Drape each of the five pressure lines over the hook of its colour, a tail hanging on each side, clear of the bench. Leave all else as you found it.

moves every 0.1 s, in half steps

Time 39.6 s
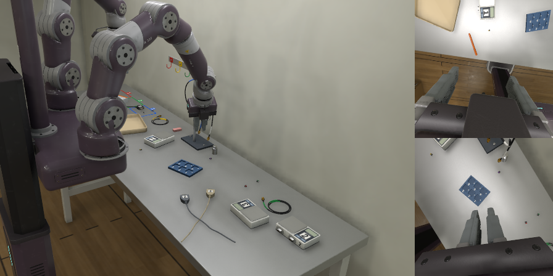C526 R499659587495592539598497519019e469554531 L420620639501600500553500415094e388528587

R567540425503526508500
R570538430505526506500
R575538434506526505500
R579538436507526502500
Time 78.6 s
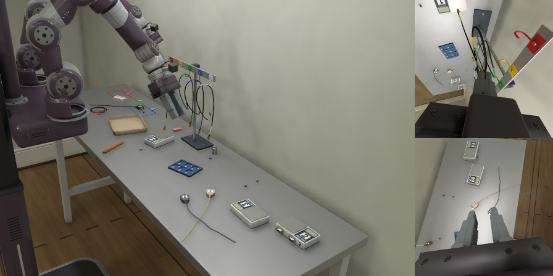C526 R481635561546582466441500419027e408538563 L461621667556582486573459555001e373539651

hold
hold
L519498507
L541496514499500498500
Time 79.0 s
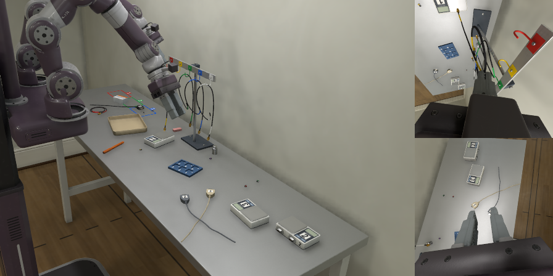C526 R480635561547582466441500419027e408538563 L463621668556582486573459555001e375540651

L546498518
L538498520
L531498520
L526498521
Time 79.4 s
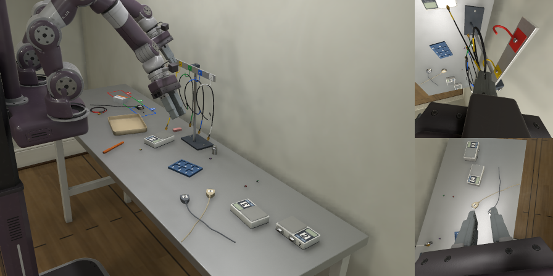C526 R481635561546582466442500419027e407538563 L472621672556581485573460555001e381544655

L508506523
L488514525
L479520523
L478524517
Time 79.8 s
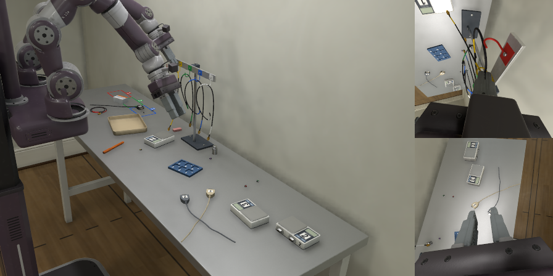C526 R481635561546582466442500419027e407538563 L471624677557581485573459555001e382547658

L479530509
L481532503
L482532498
L482532495
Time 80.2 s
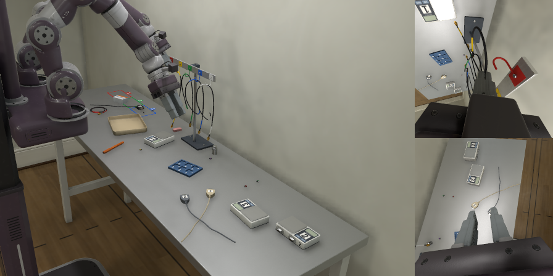C526 R481635561546582466441500419027e407538563 L468631678557581485573459555001e382548659

L484534494
L482536495
L484534494
L486532493500500500510
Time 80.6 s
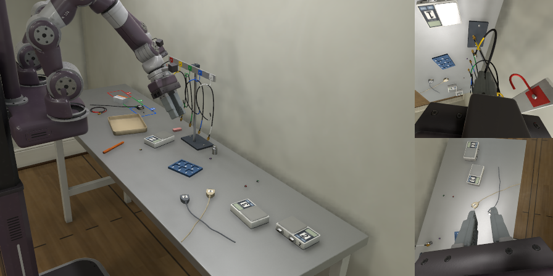C526 R480635561546582466441500419027e407538563 L465639677557581485573459555001e383550660

L488520493500500500508
L492506496
L493500497500500500505
hold
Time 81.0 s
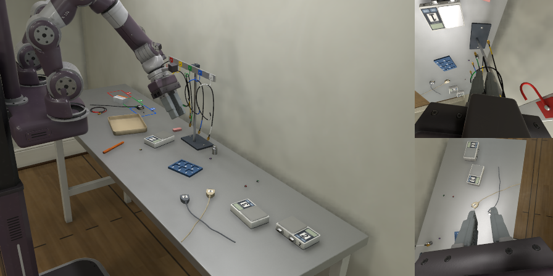C526 R480635561546582466442500419027e407538563 L463642676557581485573459555012e383550660

hold
hold
hold
hold
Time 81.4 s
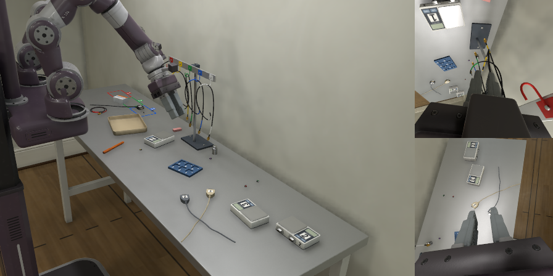C526 R481635561546582466442500419027e407538563 L463642676557581485573459555013e383550660

hold
hold
hold
hold
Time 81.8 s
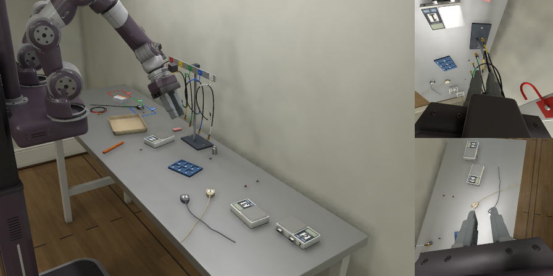C526 R480635561546582466441500419027e407538563 L463642676557581485573459555013e383550660

hold
hold
hold
hold
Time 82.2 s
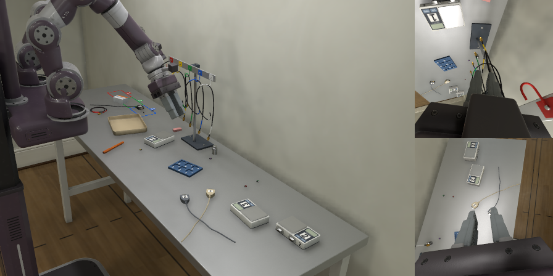C526 R480635561546582466441500419027e407538563 L463642676557581485573459555013e383550660

hold
hold
hold
hold
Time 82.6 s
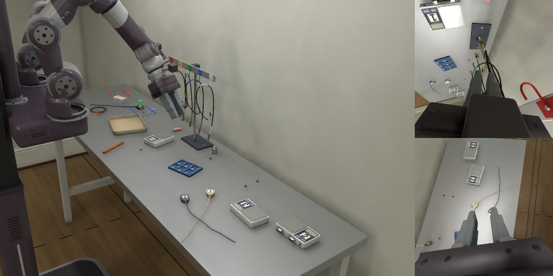C526 R480635561546582466442500419027e407538563 L463642676557581485573459555013e383550660

hold
hold
hold
hold
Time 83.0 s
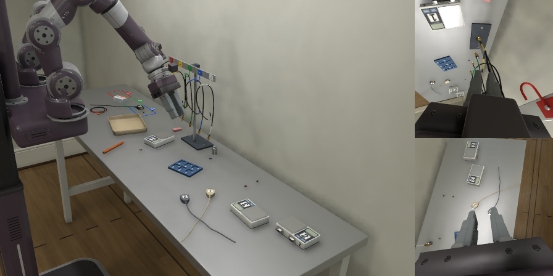C526 R480635561546582466441500419027e407538563 L463642676557581485573459555013e383550660

hold
hold
hold
L486476493
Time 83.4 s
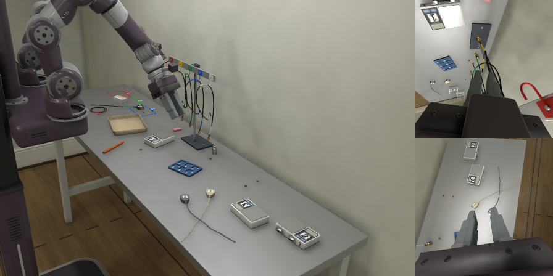C526 R480635561546582466441500419027e407538563 L463642676557581485573459555013e383550660

L470454484
L448454480498496501500
L430472485497492502500
L421504514495482503500
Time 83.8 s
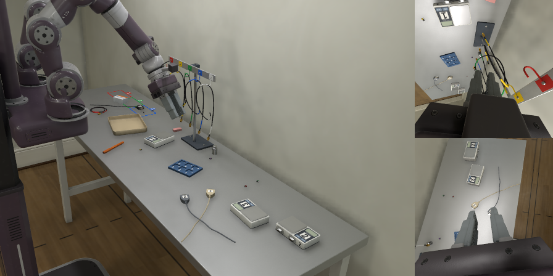C526 R480635561546582466441500419027e407538563 L453634673557581487571460558013e373542655

L421532548492472506503
L422546564490466507500
L423550568492466506500e482508531
L422550567491466504500e486512536
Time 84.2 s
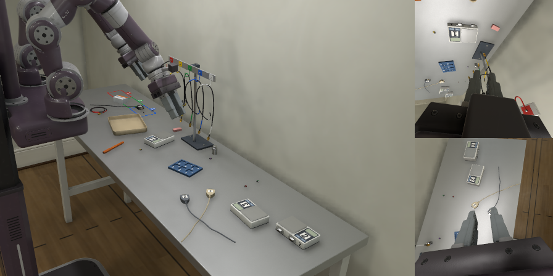C526 R480635561546582466441500419027e408538563 L437642685557582494557466575016e368543660

L421548565491466504500
L421548565491464504500
L422548564489464502503
L424548566489466502500
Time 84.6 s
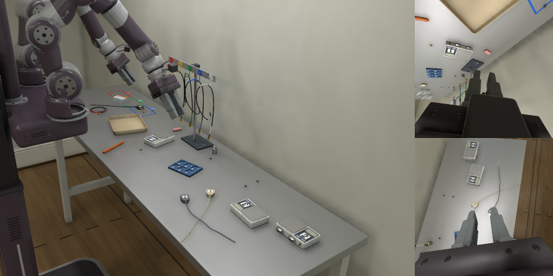C526 R480635561546582466442500419027e408538563 L420653699556583502536474590016e363547668

L422548567491466501500
L422548567491464501500
L424546566490464499504
L424546566490464499500
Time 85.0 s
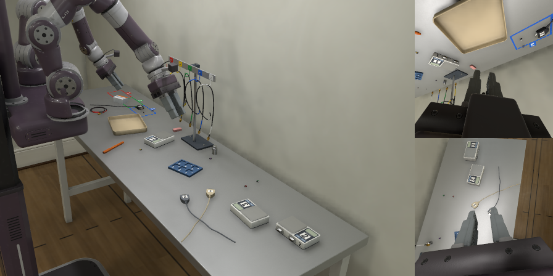C526 R480635561546582466442500419027e408538563 L404663714555583509512482598017e357554679

L424548566492464498500
L422548567492464498500
L422548567492464498500
L424548566492464496500
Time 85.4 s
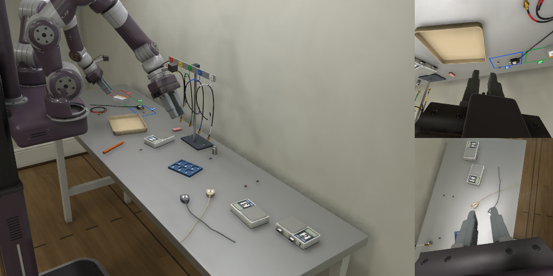C526 R480635561546582466442500419027e408538563 L387674728553583517486489598020e349563689

L425550564492464496500
L425554564492462496500
L427556563494462494500
L429560559494464494500
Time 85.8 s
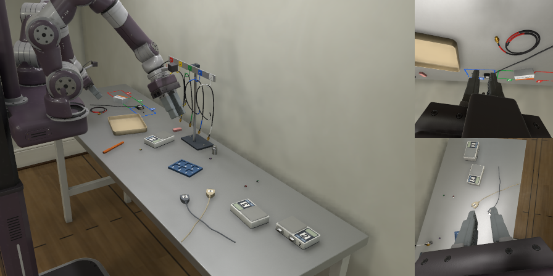C526 R480635561546582466442500419027e408538563 L371686742551582525460497592020e339575698

L435560553494466494500
L459538532498478497500
L485512510
hold
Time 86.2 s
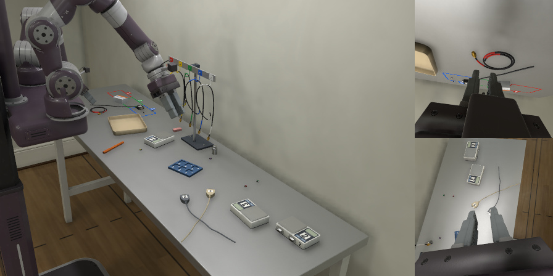C526 R480635562547582466442500419027e408538563 L362695749549581530446501584020e334584702

hold
hold
hold
L502498499
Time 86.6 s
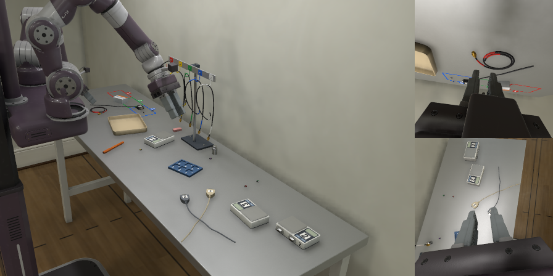C526 R480635561547582466442500419027e408538563 L362695749549581531446501584020e334584702

hold
hold
hold
L517514511500498500500
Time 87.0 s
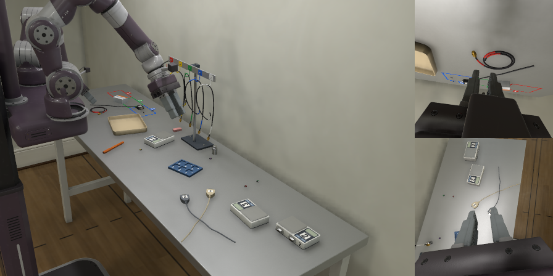C526 R480635561547582466442500419027e408538563 L363695750549581531446500584020e334584702

L534530523501496502500
L537536523501496502500
L528534520
L515532512
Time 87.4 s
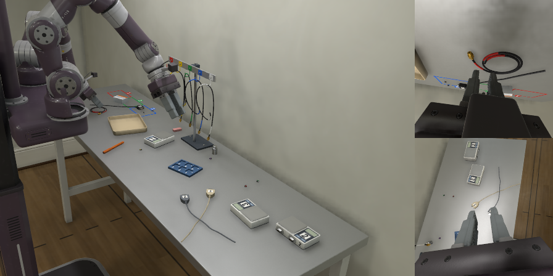C526 R480635562547582466442500419027e408538563 L370703755548582532444500583020e339592705

L506528501
L501514497502498499500
L499502498
hold
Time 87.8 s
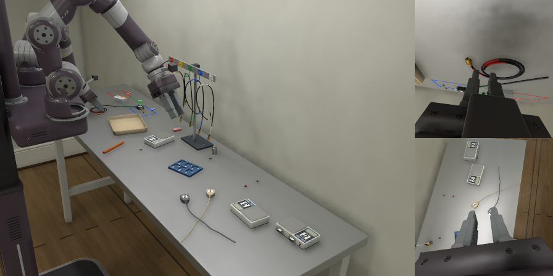C526 R480635561547582466442500419027e408538563 L370706755548581533444500583020e340597706

hold
L499500498501504502500
L498502497501510502500
L498502494500510500500
L499502496
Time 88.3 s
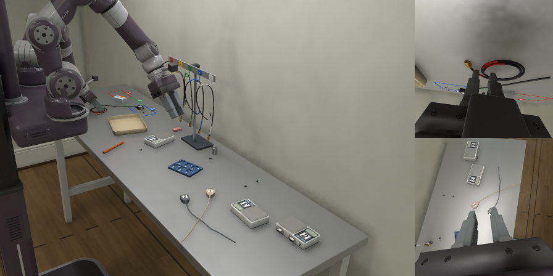C526 R480635561547582466442500419027e408538563 L370707755549582530448499585020e339597706

L501506497
L499506498
L499506498
L499504498
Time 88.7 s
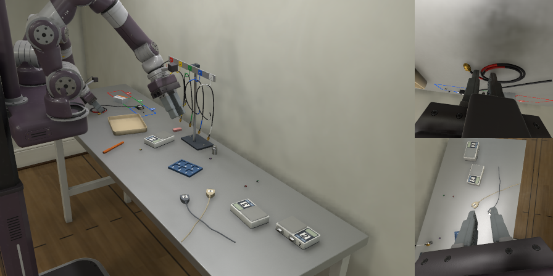C526 R480635561547582466442500419027e408538563 L370709755549582530448500586020e339599707

L501504497
L499498498
hold
hold
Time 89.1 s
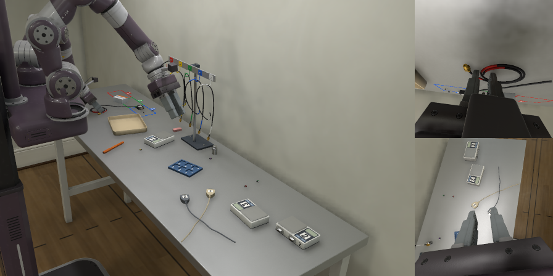C526 R480635561547582466442500419027e408538563 L370709755549582530448500586020e339599707

L501498497
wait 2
L501496497
L496494498500500500496
L484496501500504500500
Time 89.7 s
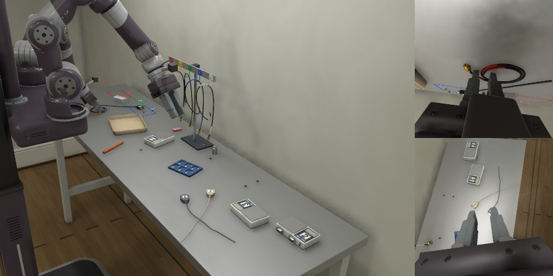C526 R480635562547582466441500419027e408538563 L370709755549582530448500586018e339599706

L477496506
L493496504500490500500
L516498499500474500500
L524498503501464502500
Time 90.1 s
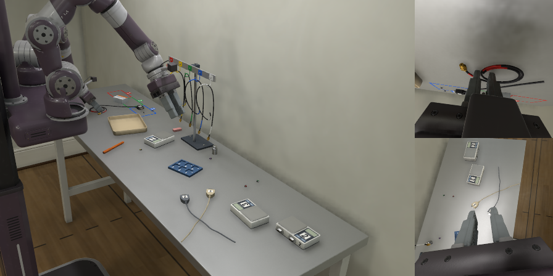C526 R480635562547582466441500419027e408538563 L369709756547582533442500581016e339599706

L521498513501462502500
L513498516500464500500
L506500516500466500484
L503500505501478502500
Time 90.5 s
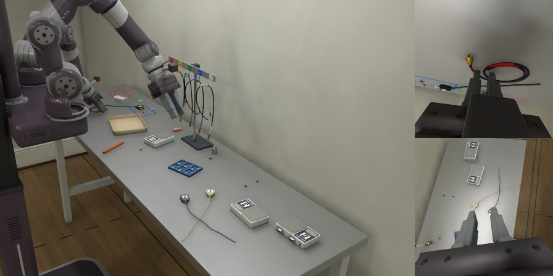C526 R480635561547582466442500419027e408538563 L372709759536582545422500563004e346599702

L503498498
hold
hold
hold
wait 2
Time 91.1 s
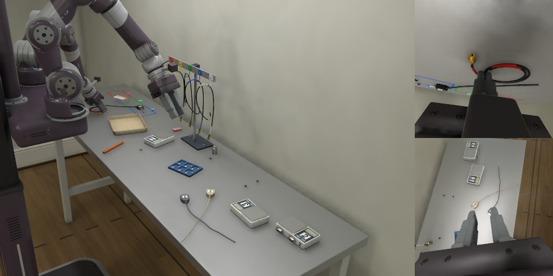C526 R480635561547582466441500419027e408538563 L373709759534582546420499560002e347599701

L497472499498496501500
L493444500493490504500
L488420496488486508500
L486404493485482510500
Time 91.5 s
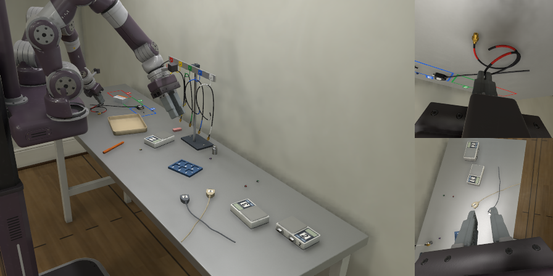C526 R480635562547582466441500419027e408538563 L371696759527585544415499553002e348589700

L488396486486476507500
L495396482492472506500
L499396477495470503500
L501396473498470501500
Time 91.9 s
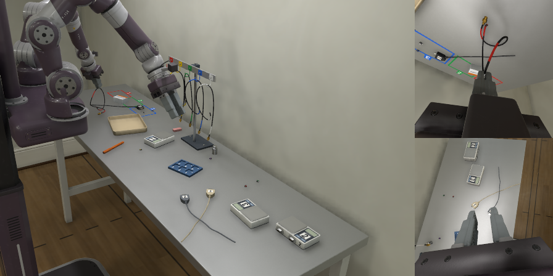C526 R480635562547582466441500419027e408538563 L370674756516588544406499534002e351567694

L501394473503470501500
L501396476506468498500
L502396477508468494500
L501394480509468492500
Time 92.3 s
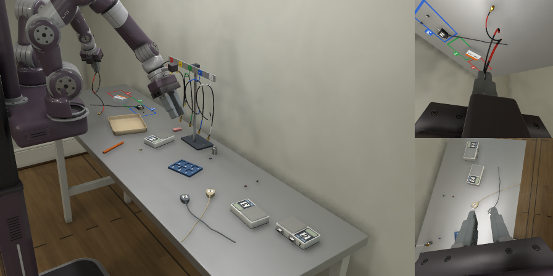C526 R480635561546582466441500419027e408538563 L371651751507585552401501512002e351552679

L502394482511468491500
L508398480512468489500
L524404474513470487500
L540414463510476486500
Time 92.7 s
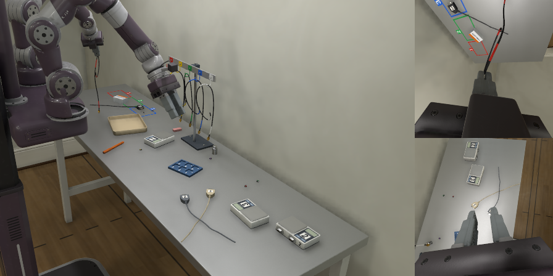C526 R480635561547582466441500419027e408538563 L374630746502580560401510490002e349543663

L558436449504482488500
L571462438499486488500e512478463
L579480431498490489500
L580490429496492491500
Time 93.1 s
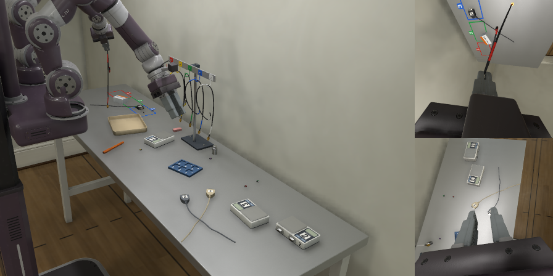C526 R480635561547582466441500419027e408538563 L390622733502579561404518480002e351538653

L580496429495492489500
L580496429495494489500
L580496429496494491500
L580496429496492491500
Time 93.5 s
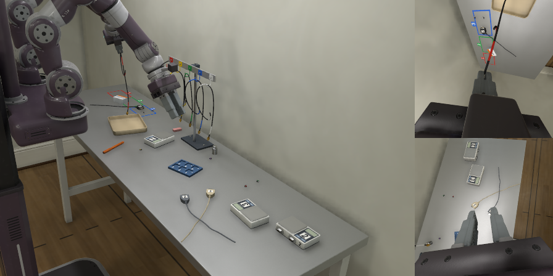C526 R480635561547582466441500419027e408538563 L408621718504580560407524474002e356539649

L580498429496490491500
L581498431496490491500
L581498431497490488500
L581498431498488487500
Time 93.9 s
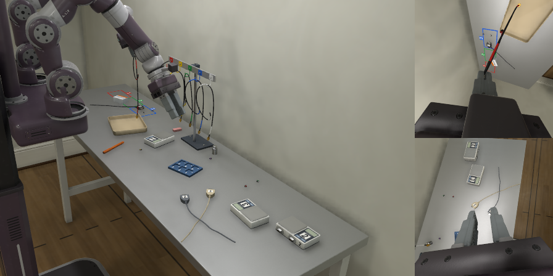C526 R480635561547582466442500419027e408538563 L426621703505581558411531466002e365541647

L580496429498486487500
L580496429497486485500
L580498429496484483500
L576496434496484483500
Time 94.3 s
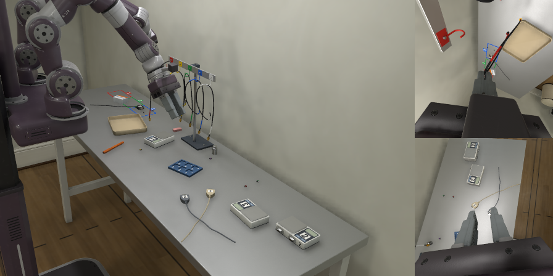C526 R481635561547582466442500419027e408538563 L444620689507581558419539455002e376545643

L547498459498490489500
L514498486
hold
hold
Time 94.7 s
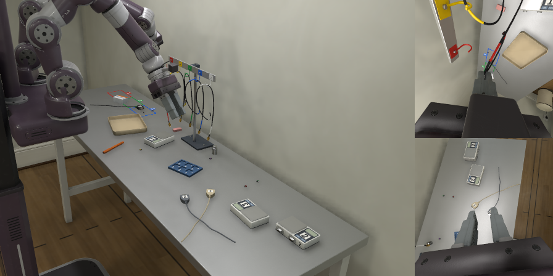C526 R481635561546582466442500419027e408538563 L448620685508581558422541453002e380547641

hold
hold
L498500501
hold
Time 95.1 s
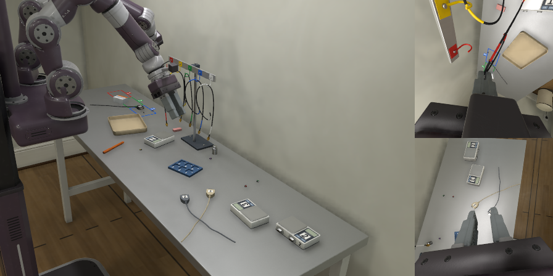C526 R481635561546582466441500419027e408538563 L448620685508581558422541453002e380547641

hold
hold
hold
hold
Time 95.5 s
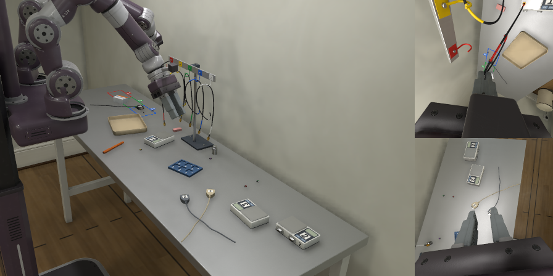C526 R480635561546582466441500419027e408538563 L448620685508581558422541453002e380547641

hold
hold
hold
hold
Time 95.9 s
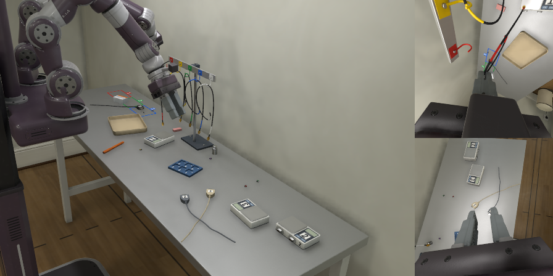C526 R481635561546582466442500419027e408538563 L448620685508581558422541453002e380547641

hold
hold
hold
hold
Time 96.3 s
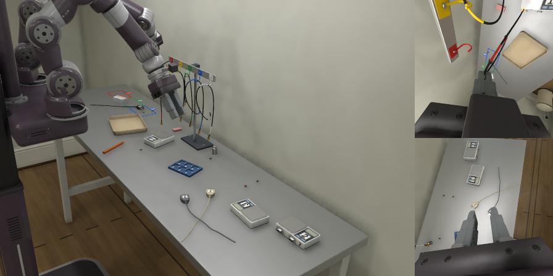C526 R481635561546582466442500419027e408538563 L448620685508581558422541453002e380547641

hold
hold
hold
hold
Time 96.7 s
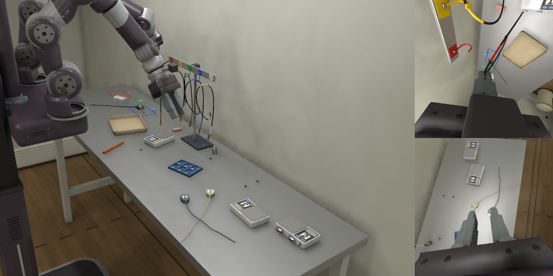C526 R481635561546582466441500419027e408538563 L448620685508581558422541453002e380547641

hold
hold
hold
hold
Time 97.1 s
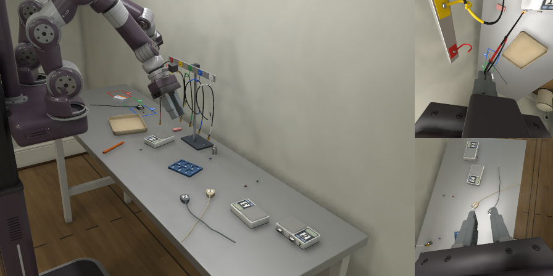C526 R481635561546582466441500419027e408538563 L448620685508581558422541453002e380547641

hold
hold
hold
hold
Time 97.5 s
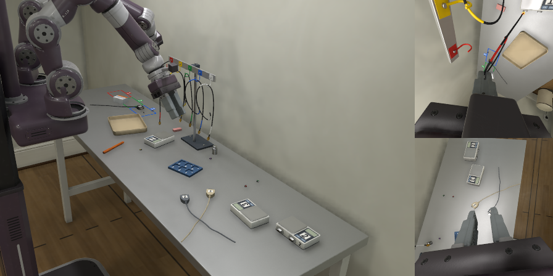C526 R481635561546582466442500419027e408538563 L448620685508581558422541453002e380547641

hold
hold
hold
L518498512
L537498526
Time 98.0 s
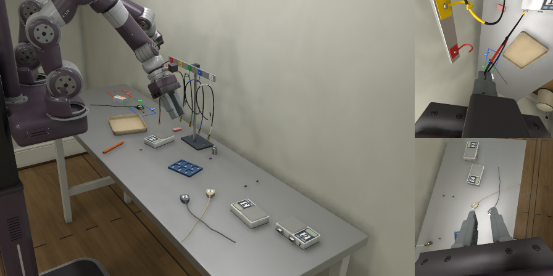C526 R480635561547582466441500419027e408538563 L449620686507581558422541453002e382548642

L542500530
L537500526
L533498524
L526498521
